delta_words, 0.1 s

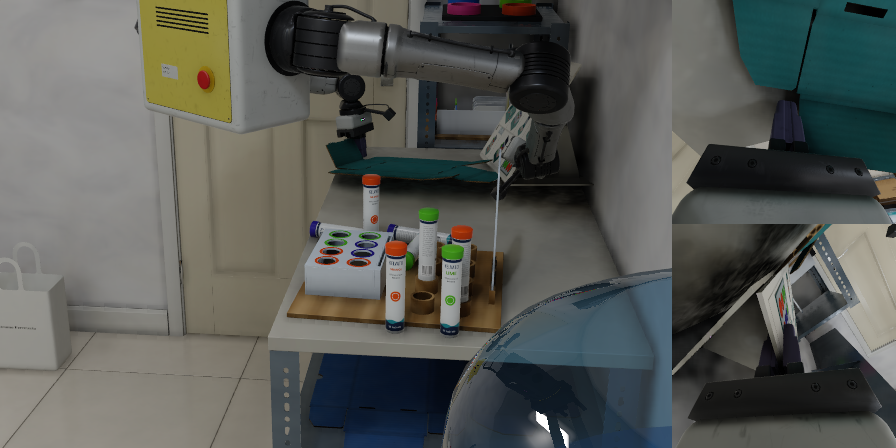R 409 562 2012, -1 23 97, -87 -49 10, 4. L 56 643 2343, 14 99 -10, -57 0 -82, 0. Base. Camera 1528, 0 34 94, 100 0 0

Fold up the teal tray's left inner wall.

R right 6 up 1 tipnear 1 cw 2 tipright 1 close 4 L left 3 near 4 ccw 1 B500500500
